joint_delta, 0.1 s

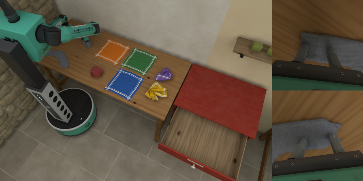R joints 62 18 -107 69 -109 58 -78, 575 -97 814, 0 0 -100, -65 -76 0, 60. L joints 31 -5 -3 52 -2 -83 19, 660 173 815, 0 -1 -100, 23 -97 1, 50. Torso joints 857. Base. Camera -707 -1181 2385, 48 20 -85, 33 -94 -4

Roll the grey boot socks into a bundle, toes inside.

R498498500495501498497490 L501500500495500503500490 B500500500
